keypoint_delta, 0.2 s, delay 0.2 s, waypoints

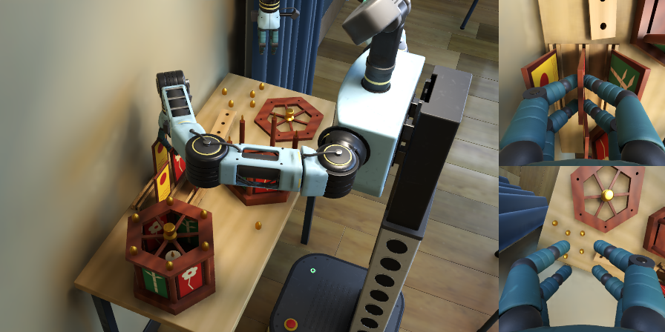R 79 1040 1494, 0 100 0, 5 0 -100, 28, tips 19 -22 131, 19 22 131, -19 21 131, -19 -22 131. L -177 1134 1139, 0 100 0, 92 0 -39, 0, tips 18 6 130, 19 -8 131, -19 -8 131, -19 7 130. Base. Camera 1285, 2 73 68, 100 -2 0

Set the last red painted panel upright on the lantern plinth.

R500500500500500505501500496t500500501i500499500m500500500r500500500 L516448532499499497501499501t500468475i500545457m500545458r500458458 B500500500
